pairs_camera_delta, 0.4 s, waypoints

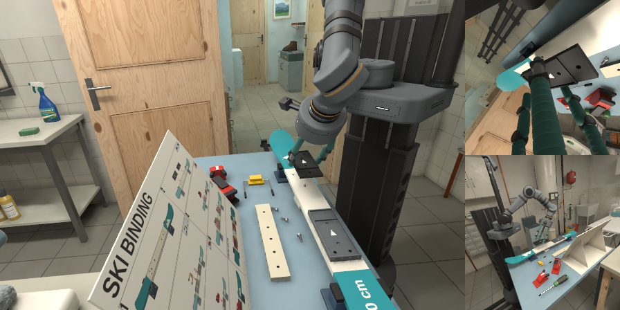R 198 -1 724, 2 46 89, 8 88 -46, 70. Base. Camera 471, -7 -89 -45

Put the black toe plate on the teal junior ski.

position x=+3 y=+39 z=+20 rotation rx=-0.9 ry=+0.1 rz=+0.0 grip=-10 | base forward=+0 left=+0 turn_left=+0.0
